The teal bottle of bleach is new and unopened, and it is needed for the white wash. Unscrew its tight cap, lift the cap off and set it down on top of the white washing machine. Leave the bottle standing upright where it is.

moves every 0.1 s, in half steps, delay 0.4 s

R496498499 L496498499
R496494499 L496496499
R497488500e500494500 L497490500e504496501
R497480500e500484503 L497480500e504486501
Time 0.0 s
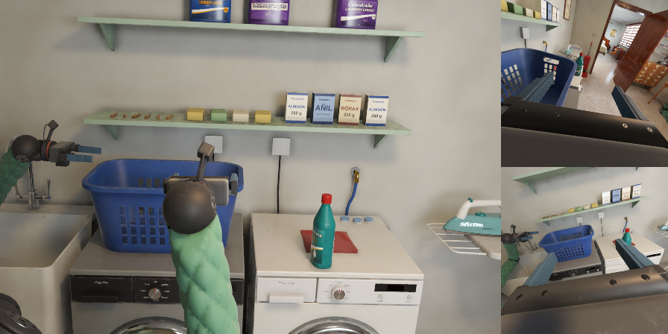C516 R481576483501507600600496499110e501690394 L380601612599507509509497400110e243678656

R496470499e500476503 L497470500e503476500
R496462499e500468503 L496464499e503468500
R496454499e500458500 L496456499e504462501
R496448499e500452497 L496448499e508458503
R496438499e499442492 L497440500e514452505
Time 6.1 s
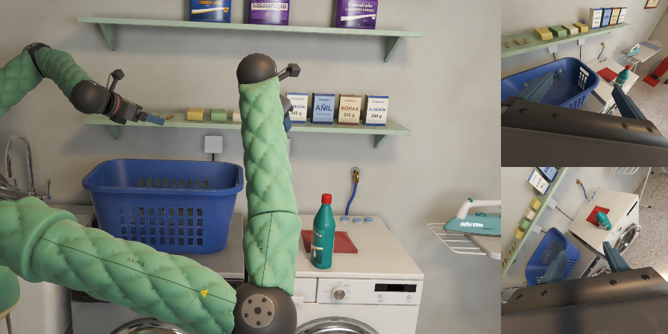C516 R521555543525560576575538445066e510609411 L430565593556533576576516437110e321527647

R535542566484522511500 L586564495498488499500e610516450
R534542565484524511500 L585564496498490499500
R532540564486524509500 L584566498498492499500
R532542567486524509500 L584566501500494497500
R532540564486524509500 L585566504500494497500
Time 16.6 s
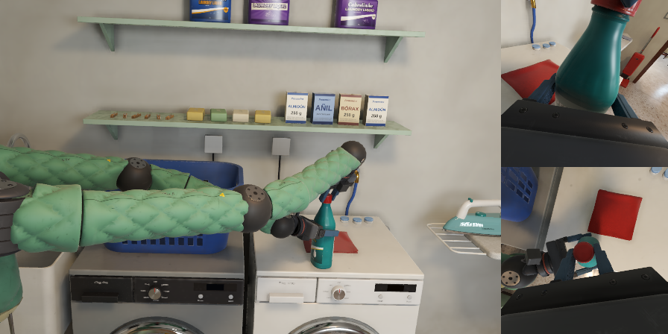C516 R572638632476587544588500548034e500601511 L577666635581525553555500416088e410610592

hold
R494494495500500500500
R494494495500502500500
R494494495500510500500
R494494495500518500500
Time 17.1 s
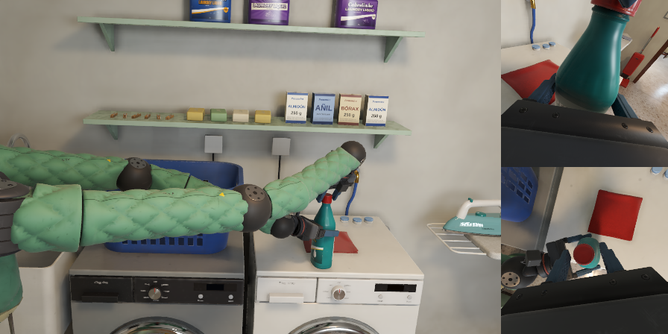C516 R572638633476587544588500548054e500601512 L577666634581525553555500416088e410610592

R495494496500528500500
R497494500500536500500
R498496499500542500500
R497494500501542498500
R497494500501540498500e495518504
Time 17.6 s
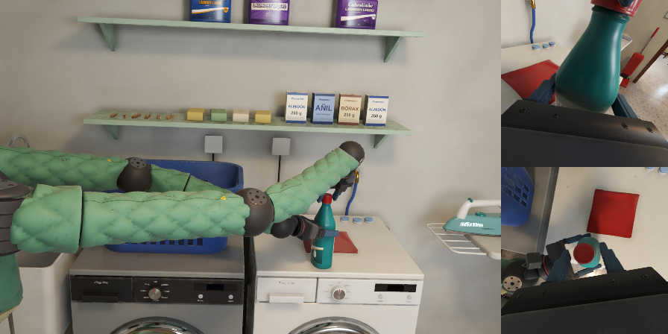C516 R572638633479587546591500541054e502603509 L577666634581525553555500416088e410610592

R497496500500540500500
R496496499500542500500
R497494498500542500500
R500494497500542500500
R498494499500540500500
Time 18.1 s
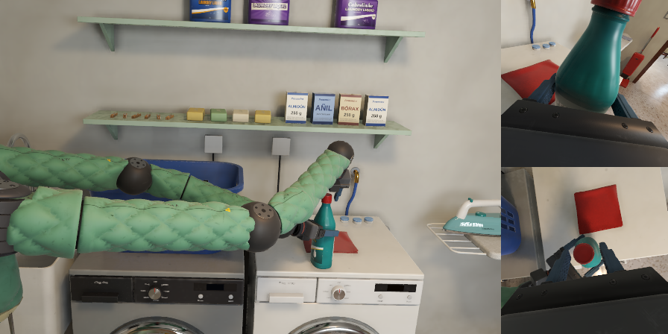C516 R572637633497587550600500506054e506607499 L577666635581525553555500416088e410610592

R497494500500540500500
R496496499500540500500
R497496498500540500500
R497496498500540500500
R498494499500542500500
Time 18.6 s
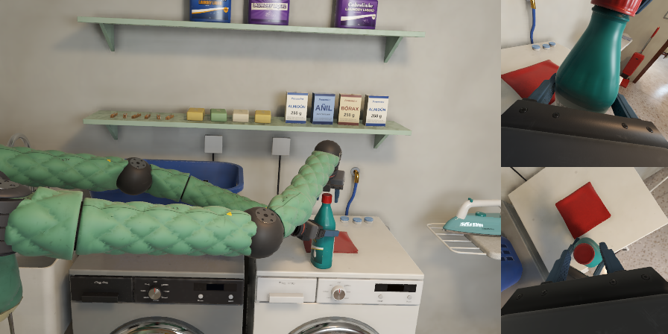C516 R573638633515587547595500469054e507609494 L577666634581525553555500416088e410610592

R496494499500540500500
R496494499500540500500
R497496498500542500500
R497496498498540499500
R496496499498540499500
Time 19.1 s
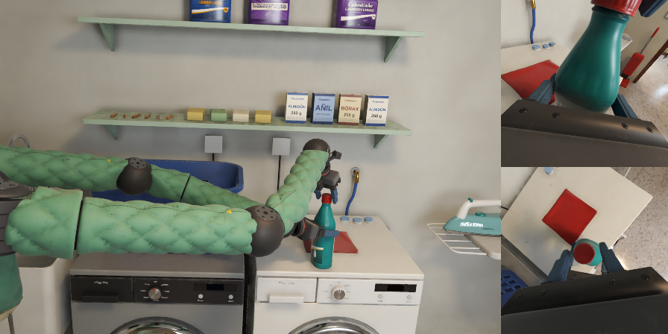C516 R573638633531587539578501437054e507608494 L577666635581525553555500416088e410610592

R496494499500542500500
R497494498500542500500
R497494498500540500500
R497496498498540499500
R497496498498540499500
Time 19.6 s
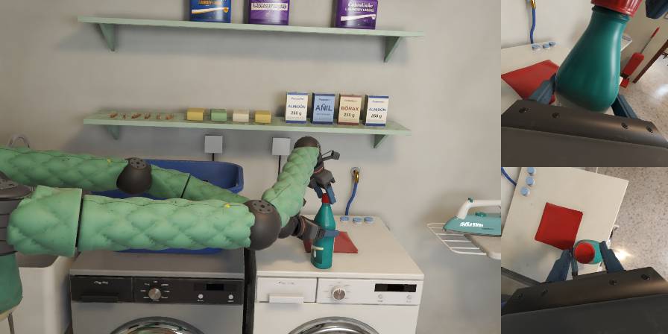C516 R573638632542587526551501414054e506606499 L577666635581525553555500416088e410610592

R494496498500540500500
R497494498500542500500
R494496498500542500500
R494494498498540499500
R495496496498540499500
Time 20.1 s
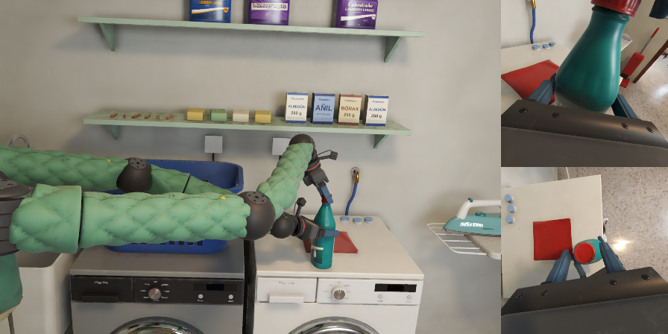C516 R573638632549587509517500401054e502604507 L577666635581525553555500416088e411610592

R494494498500542500500
R495496496500542500500
R492494497500540500500
R491496496500540500500
R492496494500530500500
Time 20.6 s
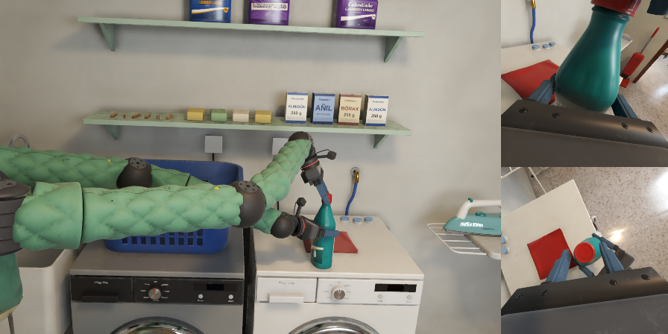C516 R573638632548587491480500402054e497601518 L577666635581525553555500416088e411610592

R492496494498522499500
hold
R491494496500504500500
hold
hold
